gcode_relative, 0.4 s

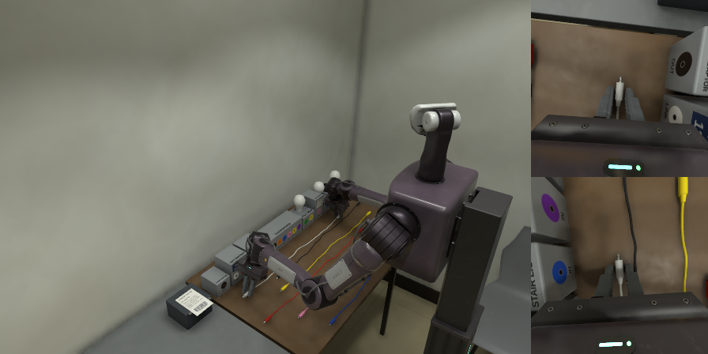R 563 -452 15, 0 -35 -94, -100 1 0, 19. L 565 228 15, 0 35 -94, 100 1 1, 18. Base. Camera -238 1090 1132, 56 -68 -47, -77 -63 -1

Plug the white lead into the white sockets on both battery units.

T1 G91 G1 X0.0 Y0.0 Z0.0 A0.0 B0.0 C0.0 S0.4
T2 G91 G1 X0.0 Y0.0 Z0.0 A0.0 B0.0 C0.0 S0.0
